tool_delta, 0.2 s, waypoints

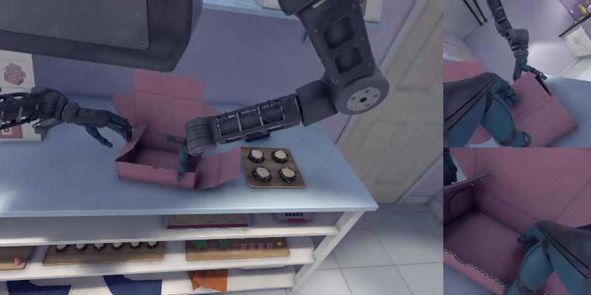R -54 565 565, -20 98 -9, 2 9 100, 96, tips 16 -10 123, 21 104 125, 4 107 125, -13 105 122. L -265 525 608, 54 84 7, -84 53 6, 60, tips 15 -10 124, 21 -85 125, 4 -84 125, -12 -84 122. Base. Camera 624, 8 64 76, 99 -13 0

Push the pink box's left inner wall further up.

R501501500499500499490t500502500i501501500m498493502r506508497 L500500499501499499501t500500500i501499501m500500500r500500500 B500500500
